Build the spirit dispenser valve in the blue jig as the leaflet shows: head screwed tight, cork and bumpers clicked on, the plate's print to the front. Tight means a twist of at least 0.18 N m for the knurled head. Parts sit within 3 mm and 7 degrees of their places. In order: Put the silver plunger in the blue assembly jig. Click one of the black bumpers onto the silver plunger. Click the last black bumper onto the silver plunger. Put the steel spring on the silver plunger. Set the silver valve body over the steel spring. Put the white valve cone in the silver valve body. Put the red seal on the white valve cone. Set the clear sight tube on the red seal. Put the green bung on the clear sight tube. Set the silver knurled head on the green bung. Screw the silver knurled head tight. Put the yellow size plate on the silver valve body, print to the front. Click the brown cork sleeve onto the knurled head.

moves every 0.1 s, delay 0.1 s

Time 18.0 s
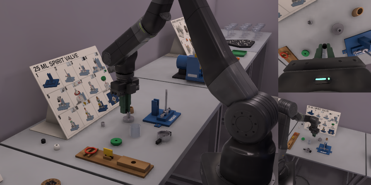C520 R490622542500600500572500569015e530499489

R535476522500518500500
R536477522500518500500
R536476523500518500500
R535476523500519499500
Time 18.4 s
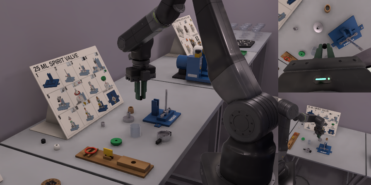C520 R505612552499600499588501547015e540494490

R535476522501519499500
R535477522501518500500
R534479521500518500500
R532485521500518499500
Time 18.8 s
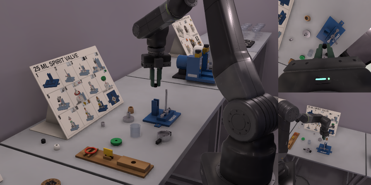C520 R520602562499600500598500521015e549491491

R528497518500515499500
R523512515500512500500
R515531509500507500500
R508544504
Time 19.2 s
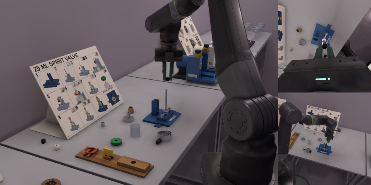C520 R532601571500600499600500498015e554492495

R502546501
R500540499
R500530499
R500522499
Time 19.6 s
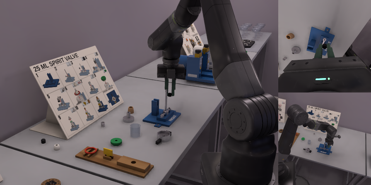C520 R534619572500600499600500496015e550499505

R500515499
R500509499
R501505499
R501502499
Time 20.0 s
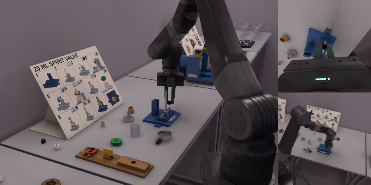C520 R534627572500600499600500496015e548502509

R500500499
hold
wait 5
R500502499
R500506499
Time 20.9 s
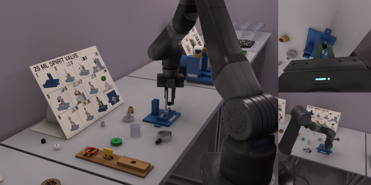C520 R534628572500600499600500496015e548502509

R500507499
R500506499
R501505499
R501505499
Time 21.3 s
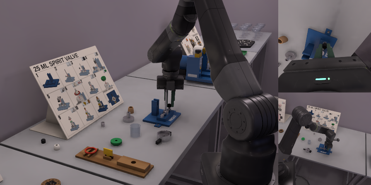C520 R534630572500600500600500496015e547503510

R500505499
R500503499
hold
hold
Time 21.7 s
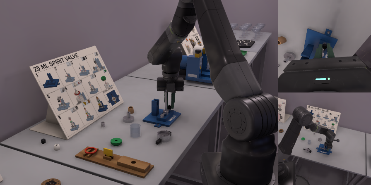C520 R534632572500600500600500496015e547504511

hold
R500498499
R500496499
R500496499
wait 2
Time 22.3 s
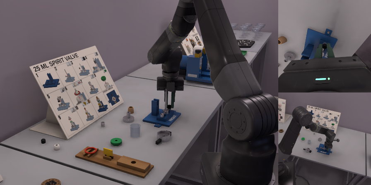C520 R534631572500600500600500496015e547504511

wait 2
R500501499
R500502499500500500514
R500502499500500500511
hold
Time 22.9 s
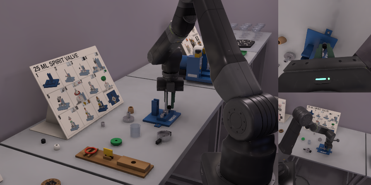C520 R534632572500600500600500496015e547504511

hold
hold
hold
R501499499
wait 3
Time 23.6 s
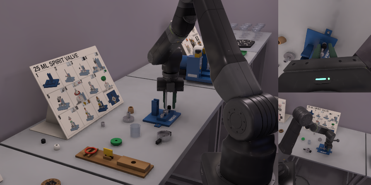C520 R534632572500600500600500496026e547504511

R500493499
R500484499
R500470499
R500458499
R499450498
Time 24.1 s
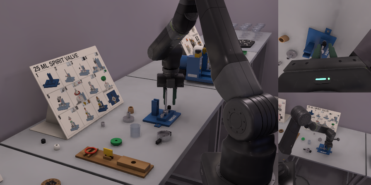C520 R534623572500600500600500496026e550499505

R495449496500501500500
R484454491500502500500
R471463485501503500500
R461478479501504499500
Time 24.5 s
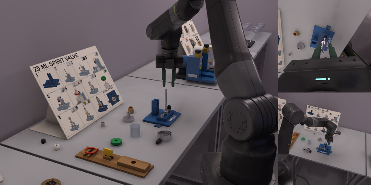C520 R529603569500600500600500494026e552492494

R455490476502505499500
R452497476502505500500
R452498475501505500511
R452499475501505500500
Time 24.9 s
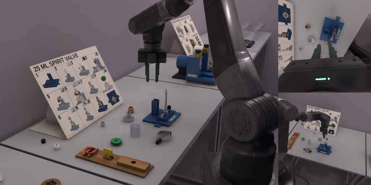C520 R510598560501600503599499487026e545491487

R453499475502505500500
R453499475502505500500
R453499475501505500500
R452499475501505501500
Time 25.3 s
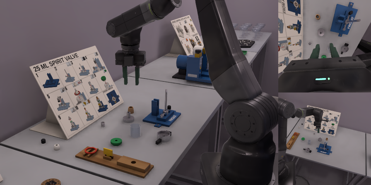C520 R489598549503600505598499480037e536493483

R453498475502505501500
R453499475502505500500
R453499475501505500500
R453499475501505500500
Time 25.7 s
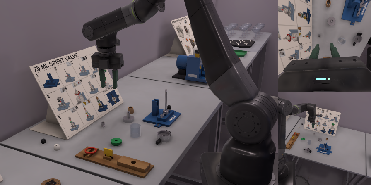C520 R470598540503600507596499473037e528496480

R453498475502505500500
R453498475502505500500
R454499475501504500500
R454499475501504500500
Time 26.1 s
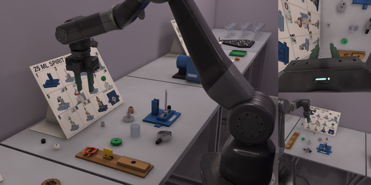C520 R449598530505599509594499466037e517502476

R453499475502505500500
R453500475502505501500
R455504476501505501500
R460515478501505500500
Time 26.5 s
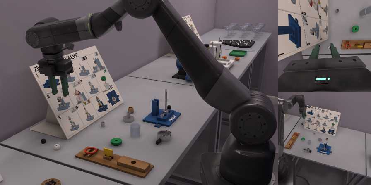C520 R428598520506599511591499459037e504512472

R467529482501504500500
R479542489
R492549496
R499548499
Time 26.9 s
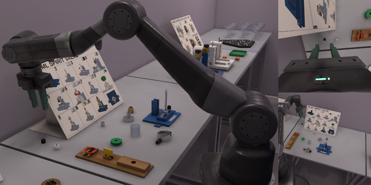C520 R413612512507599512589500454037e490527470

R501541499
R501532499
R501524500
R501516500
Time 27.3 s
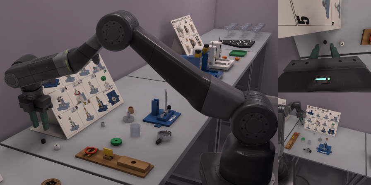C520 R413628512507599512589500454037e487532470

R501509500
R501505499
hold
R501500499
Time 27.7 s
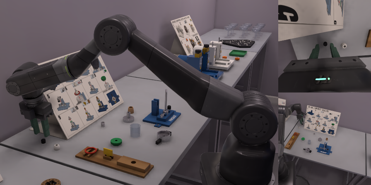C520 R413633512506599512589500454037e486535471

hold
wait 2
R502507499
R502514499
R502516499
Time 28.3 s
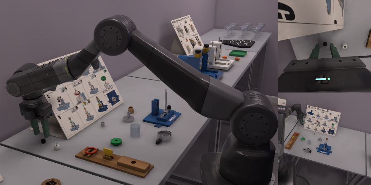C520 R414634512506599512589500454037e486535471

R501511499
R501506499
hold
hold
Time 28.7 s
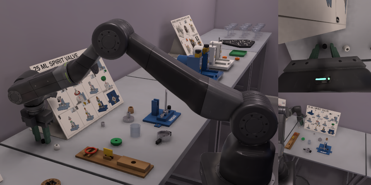C520 R414640512506599512589500454037e484538471

R501499500501500500463
hold
R501499499500500500500
hold
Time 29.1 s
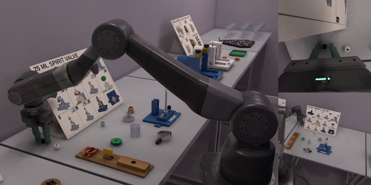C520 R414640512506599513589500454018e484538471

hold
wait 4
R501495500
R501489500
R501473499
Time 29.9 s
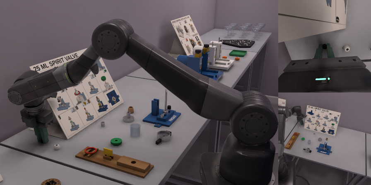C520 R414640512507599513589500454015e484537471

R501458499
R501447499
R502445500
R505444501
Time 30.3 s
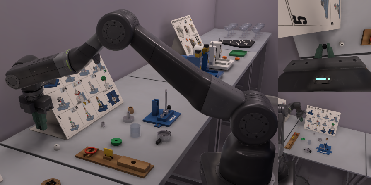C520 R414621512506599513589500454015e490527469

R511448503
R526462509
R542478515
R550494519
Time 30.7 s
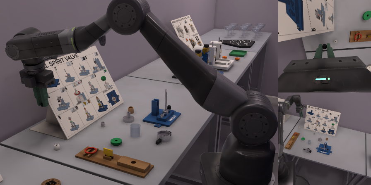C520 R419603514506599513589500454015e497519469

R551504519
R551510519
R552509519
R552509519
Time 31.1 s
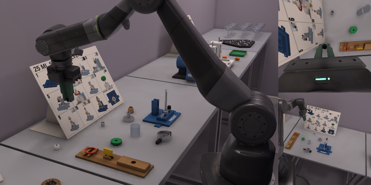C520 R441604522506599512589500454015e510506473

R552509519
R552509519
R552509519
R552509519
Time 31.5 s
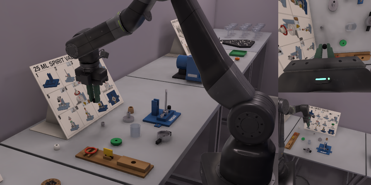C520 R466608532506599512589500454015e524498477

R552510519
R552510519
R552509519
R552509519
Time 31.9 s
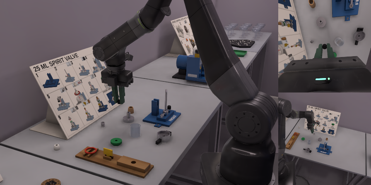C520 R485613539506599512589500454015e531495480

R551509519
R551509519
R551509518
R546510516
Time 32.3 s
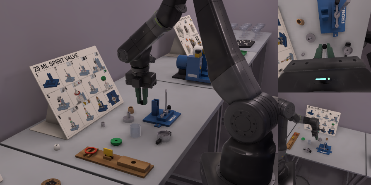C520 R507617548506599512589500454015e539493486

R539512514
R526516509
R514518504
R505515501
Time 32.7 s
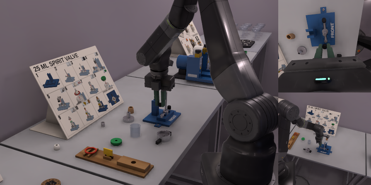C520 R525624554506599512589500454015e543495493

R502509500
R501505499
R500502499
hold
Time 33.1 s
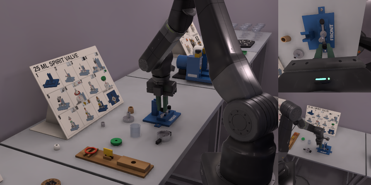C520 R525628554506599512589500454015e542496495

hold
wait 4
R501503500
R500506500
R500507499
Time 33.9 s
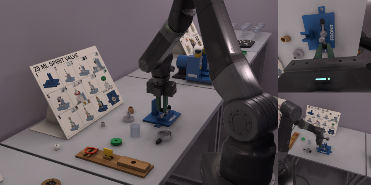C520 R525629554506599512589500454015e541497496

R500506499
R501506499
R501505499
R500504499
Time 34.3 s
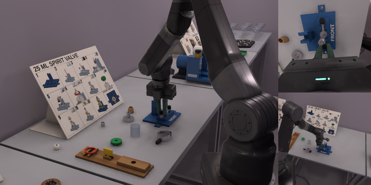C520 R525631554506599512589500454015e540498497

R500502499
R500502499
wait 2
R500499499
R500496499
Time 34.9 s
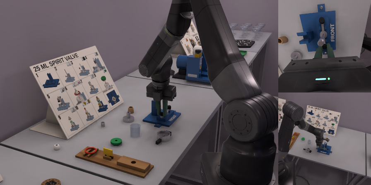C520 R525632554507599513589500454015e540498498

hold
R501497499
hold
hold
hold
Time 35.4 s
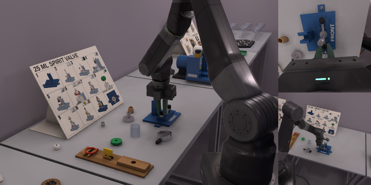C520 R525631554506599512589500454015e540498497

R500501499
R500503499500500500514
R500502499500500500511
hold
hold
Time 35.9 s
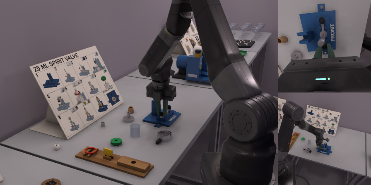C520 R525632554506599512589500454027e540498498

hold
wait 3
R501492499
R499485499
R489481498500495500500
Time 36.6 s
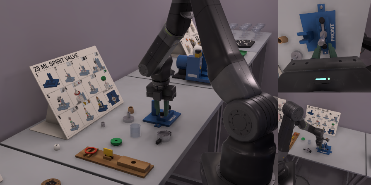C520 R525631554506599512589500454026e540498497

R477483496499490500500
R466489494498486500500
R459496493497483500512
R456499493497482500500
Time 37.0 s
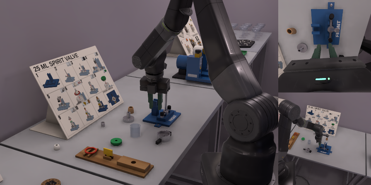C520 R516625553505599512594499466026e539496493

R456499492497482500500
R456499492497482500500
R456499492496482501500
R457499492496481501500
